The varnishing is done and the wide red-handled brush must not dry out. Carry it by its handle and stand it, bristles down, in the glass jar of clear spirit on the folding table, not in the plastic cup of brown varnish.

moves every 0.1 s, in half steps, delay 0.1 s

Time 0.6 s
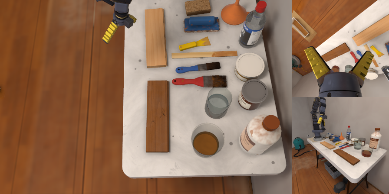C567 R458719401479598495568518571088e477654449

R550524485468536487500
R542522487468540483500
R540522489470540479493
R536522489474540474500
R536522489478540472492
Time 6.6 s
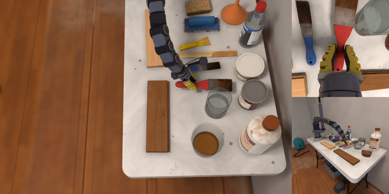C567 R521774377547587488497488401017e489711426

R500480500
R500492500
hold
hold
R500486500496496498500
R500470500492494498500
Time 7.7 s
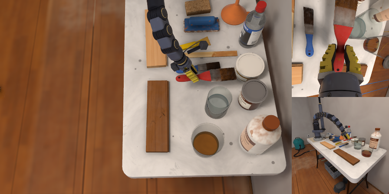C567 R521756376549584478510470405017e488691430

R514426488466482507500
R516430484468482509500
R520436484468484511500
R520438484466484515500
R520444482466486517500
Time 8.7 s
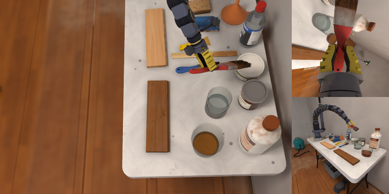C567 R531723367541573445548431445017e499671440

R522470482472490524500
R520476482474490526500
R518480482476492528500
R518482484479494530500
R518482484479494530500
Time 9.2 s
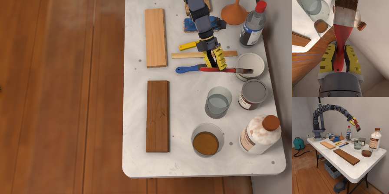C567 R536715362530567432569435467017e506671442

R516486484479494532500
R516490486481494532500
R514494488485494534500
R512498490485496534500
R512498490487496536500
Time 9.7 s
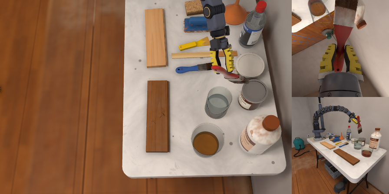C567 R540712358515560422587455482017e514674442

R510500492489498536500
R506502492489498536500
R506504494491498536500
R504504496493498534500
R502504498495500530500
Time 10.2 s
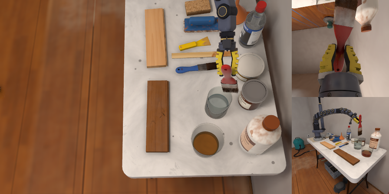C567 R543712356499554416598485488017e520681441

R502506500496500522500
R502504500498500514500
R500502500500500508500
hold
hold
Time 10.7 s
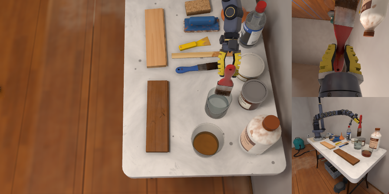C567 R543714356489550414599503489017e524686441

R500510498
R500524496500498500500
R500542498
R500558502502498500500
R500568504504496500500
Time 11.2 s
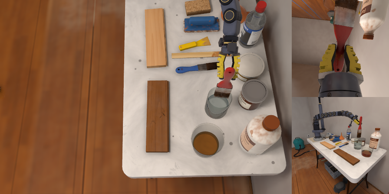C567 R544718355490550414599503490017e524689440

R498572502504494500500
R500570498508490500500
R498568494512486500500
R500560490514484500500
R502552490514482498500
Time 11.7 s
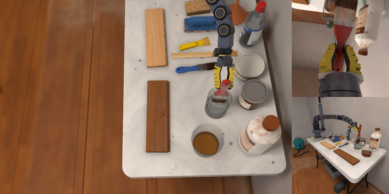C567 R543737355496556417600503498017e521698438

R500542488514484498500
R502532488512486500500
R504524488510488500500
R502522490510488500500
R500518494508490500500
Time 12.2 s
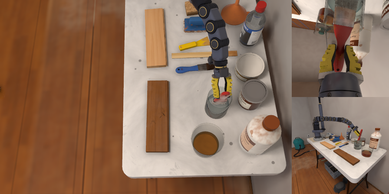C567 R544748352508565425599502512017e519705433

R500512496504494500500
R502506496502496500500
hold
hold
hold
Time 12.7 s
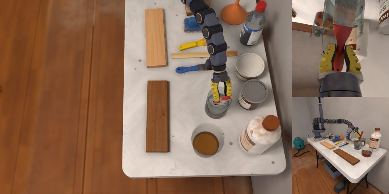C567 R544751351512568428598501517017e518711431

R498502500
R498504500500502500540
R500504500500500500540
R502502500500500500540
R500500500500500500519
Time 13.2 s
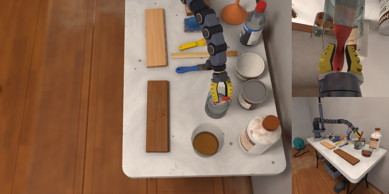C567 R544752351512568428599501517035e518711431

R500498502500500500503
R498490510
R496478520500500500515
R495460534e486422522
R493446546500500500517
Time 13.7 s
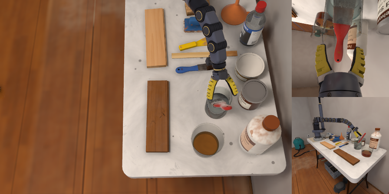C567 R544749353512568428599501517071e517705432

R491436552
R489430554
R493438542
R494458528
R498478514
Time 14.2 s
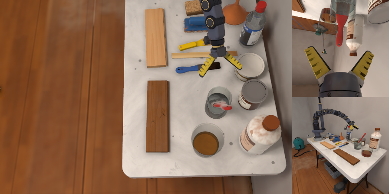C567 R541733366512568428599501517088e517680444

hold
R502498500
hold
hold
hold
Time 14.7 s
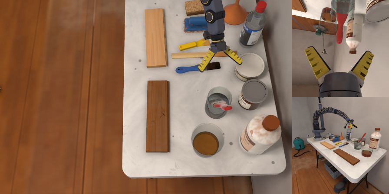C567 R541730368512568428599501517088e517677446

hold
hold
hold
hold
hold
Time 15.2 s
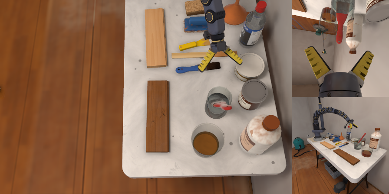C567 R541730368512568428599501517088e517677446

hold
hold
hold
hold
hold
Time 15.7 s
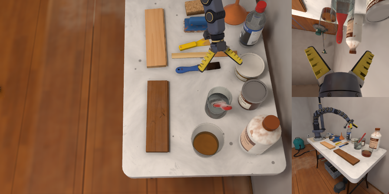C567 R541730368512568428599501517088e517677446

hold
hold
hold
hold
hold
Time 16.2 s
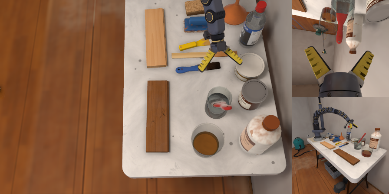C567 R541730368512568428599501517088e517677446

done
